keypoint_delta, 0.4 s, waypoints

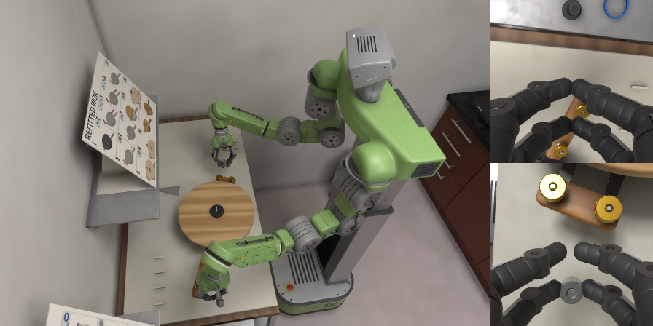R -62 1214 975, 9 92 -38, -97 0 -23, 5, tips 18 -11 145, 18 10 144, -18 15 146, -18 -15 146. L -84 1122 370, -14 99 -4, -96 -15 -25, 0, tips 18 6 146, 18 -7 146, -18 -6 146, -18 7 146. Base. Camera 1327, 2 78 63, 100 -2 0

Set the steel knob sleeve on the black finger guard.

R477463400502500503512500502t500500500i500499499m500493498r500507498 L501501500499499500499499500t500497499i500503498m500503498r500497498 B500500500
